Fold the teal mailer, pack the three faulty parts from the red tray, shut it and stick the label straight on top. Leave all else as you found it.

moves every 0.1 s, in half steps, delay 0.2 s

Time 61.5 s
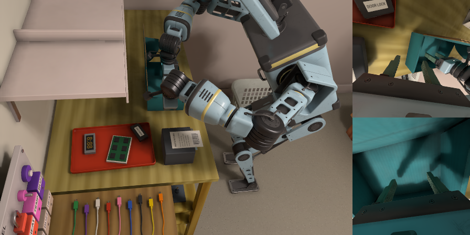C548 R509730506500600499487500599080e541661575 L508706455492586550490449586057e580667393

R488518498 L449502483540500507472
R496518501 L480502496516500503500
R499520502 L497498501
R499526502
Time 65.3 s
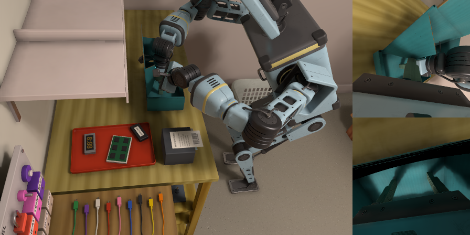C548 R502735505500600500488500599079e540666571 L500702482451563561526444578000e580668393

R537474508 L580502492475482467500e513444504
R547444509 L549488459486472464500e520462498
R549426512497500501500 L512482424502464467500e537488478
R543424518494500506500 L485482405507456471500
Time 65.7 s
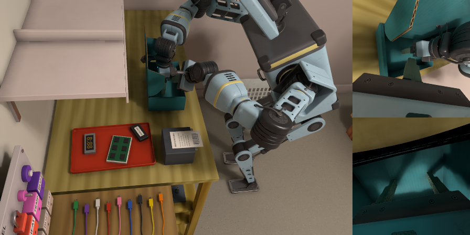C548 R506733506500600500488500599080e540663573 L517704483456573551513449585000e585661391

R537422529487498508500 L472484405505448470540
R542426539484498511500 L464492404502444469540
R552438540484498511500 L458500404500442468540
R570462531484498511500 L451510406498440468540
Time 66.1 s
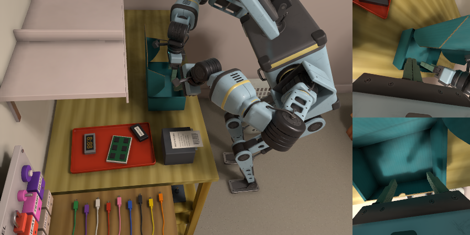C548 R515717510496600495487505599080e544651585 L516700464459582540473448581007e592659387

R584484527484498511500e521496576 L441518411496440467540
R574490545484498511500e519522590 L433526415492442468540
R551488569484498510500e526534607 L429532422487446468540
R526484582484498510500 L431542440489454469500
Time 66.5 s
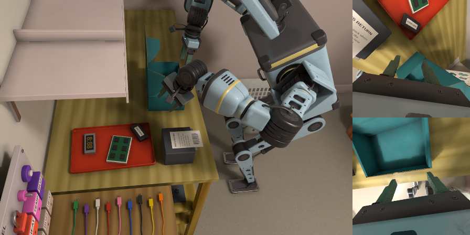C548 R530707518486597482485516598080e549646603 L506701444467592522430460559065e588658390

R510482585486498510500 L438552459492458468500
R505484582486498510500 L449562469491462470500
R503484581486498510500e561554598 L456566475490464474500
R505484582486498510500 L468554481490472480500
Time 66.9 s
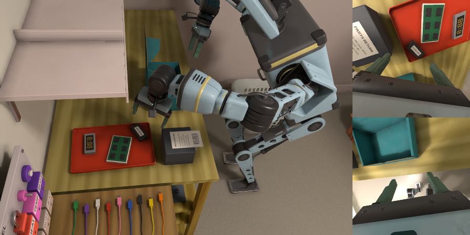C548 R538704534478593470481526595080e558652627 L491710430486599506406485530105e573658403

R504482585486498510500 L484530493
R504480583484496511500 L496508499498498499500
R506482578484496511500
R503488562489498509500
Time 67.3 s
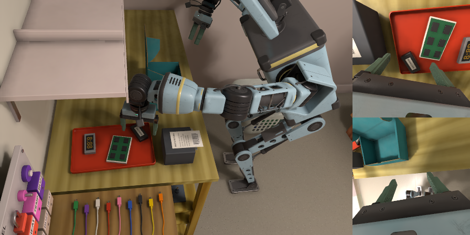C548 R538700552471587460477535591080e574663648 L485720426501600499401501511105e561664417

R500494532494500504500
hold
hold
hold
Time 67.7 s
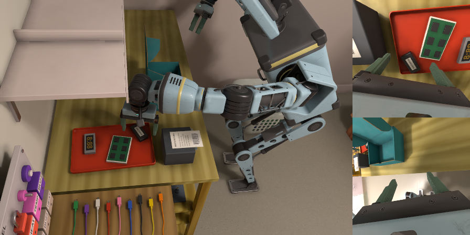C548 R539697565466581451473541587080e590672659 L485720426500600499401500511105e561664417

L499500502
hold
R500500500
hold
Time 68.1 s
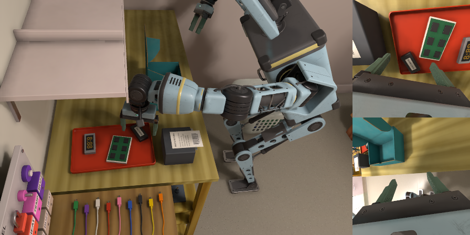C548 R539697565466581452473541587080e590672659 L485720426500600499401500512105e561664417

hold
B504500501
B515501505
R498500499 B531503509
B542505512
B544505513
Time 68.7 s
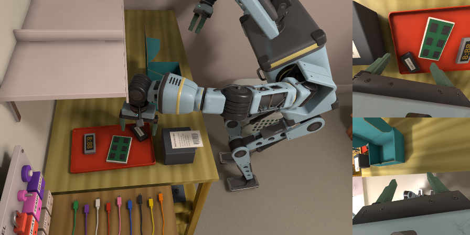C548 R537696564466581451473541587080e587672658 L484720425499600499401500511105e560664416

B537504511
B522502506
L506494502500500500500
hold
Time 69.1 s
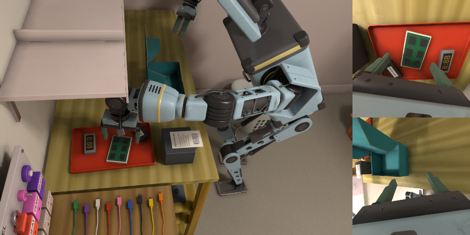C548 R517697556469581450470541586080e565671652 L468721415500600499400500507105e546664409

R506498502
hold
L496504499
hold
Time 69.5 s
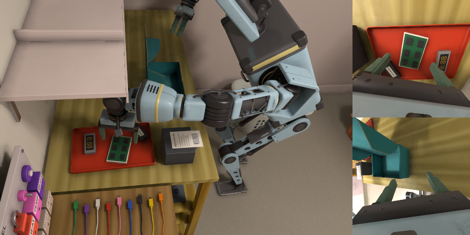C548 R517696556469581450470541586080e563671651 L468720415500600499400500507105e545664409

hold
L500514500500500500488
L500530500502500501500
L500536500502498501500
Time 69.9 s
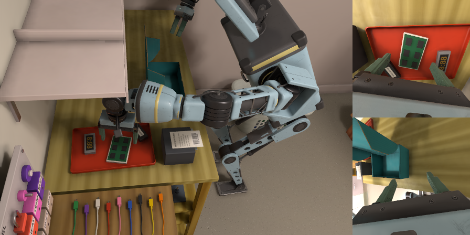C548 R516697555469581450470541586080e563672651 L468720414500600499400500507105e545664409

L500534500
L500532500
L501528498
L501528498
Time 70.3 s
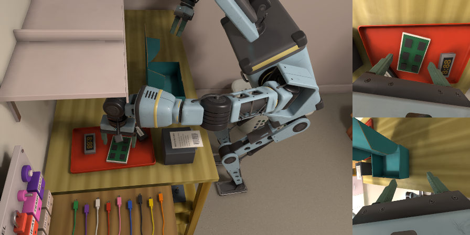C548 R516697555469581450470541586080e563672651 L468727414500600500400500506093e545667408

L500526500
L499516502
hold
hold
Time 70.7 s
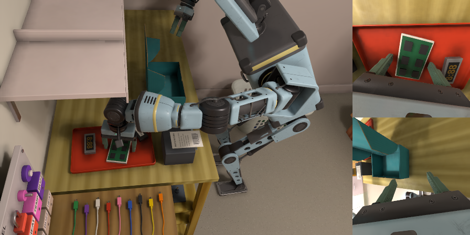C548 R516697555469581450470541586080e563672651 L468733414500600500400500506093e544670407

L500500500500500500471
hold
hold
hold
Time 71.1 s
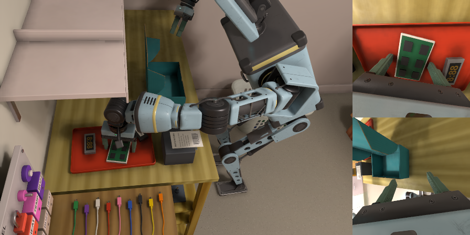C548 R516697555469581450470541586080e563672651 L468734414500600500400500506086e544671407

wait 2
L500498500
L500486500
L500470500
L500450500
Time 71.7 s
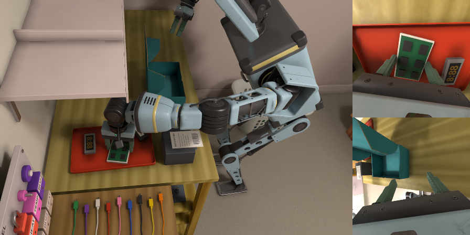C548 R516697555469581450470541586080e563672651 L468734414500600500400500506074e544670407

L500440500
L500458500
hold
hold
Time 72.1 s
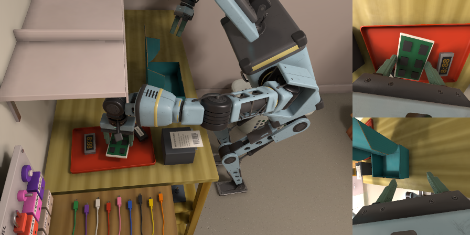C548 R516697555469581450470541586080e563672651 L468723414500600500400500506074e545666408

hold
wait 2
L502500501
L504498499
L504498499
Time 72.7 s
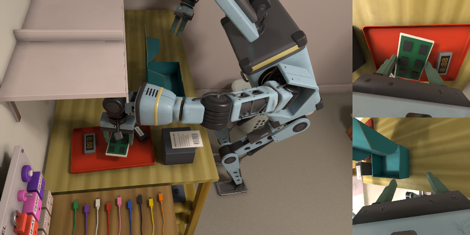C548 R516697555469581450470541586080e563672651 L468723414500600500400500506074e545666408

hold
hold
L532488511506504502500
L565478519510508501500
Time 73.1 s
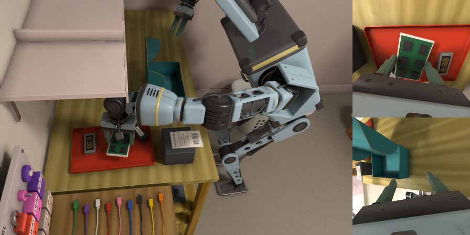C548 R516697555469581450470541586080e563672651 L469723414500600500400500506074e545665407

L583468523510508503500e570468428
L586468528510504501500e571472437
L587468530510500501500e567480444
L591466532510498501500e567486448
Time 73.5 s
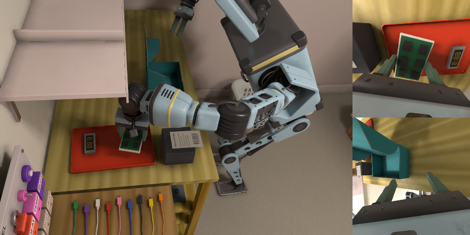C548 R516697555469581450470541586080e563672651 L482718418498600505401497511074e555661396

L592468534509494499500e565490456
L594472541509494499500e559502460
L590476553511498499500e549514466
L585480563513502500500e538514474
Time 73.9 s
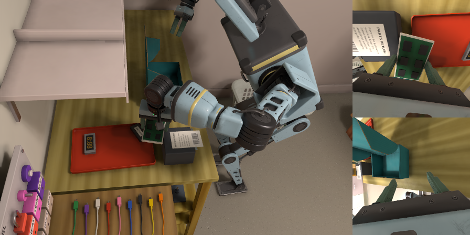C548 R516697555469581450470541586080e563672651 L499712424497599511400496508074e570658385

L576484577513508498500e518520485
L568484589514512496500e501510496
L563476592514512496500
L558466593513510494500
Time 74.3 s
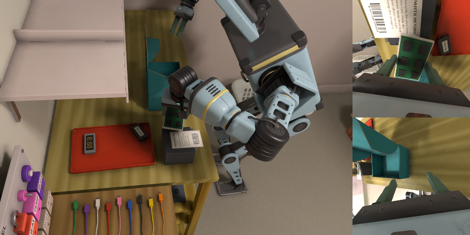C548 R516697555469581450470541586080e563672651 L519708440497598520401495511074e578661379

L545458595507504492500
L530458596502498488500e443472545
L514472599497494489500e428476561
L499492601495496490500e424474572
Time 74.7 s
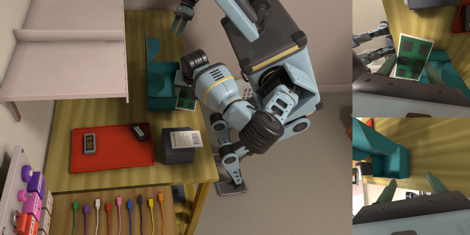C548 R516697555469581450470541586080e563672651 L529700460503596526401499515074e574658382

L478514594494498494500e426478579
L459532581493498496500e430492580
L446544569492496499500e437502578
L439548558488492505500e446504575
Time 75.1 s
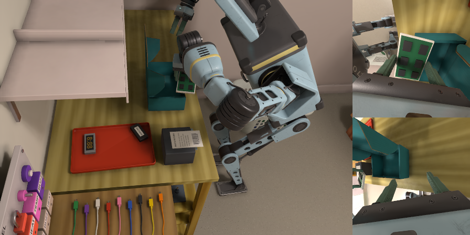C548 R516697555469581450470541586080e563672651 L527700481509597522401506512074e558652397

L438550547483488507500e454500576
L443554538481482506500e461500574
L456562526479474508500e470500566
L469566511478470510500
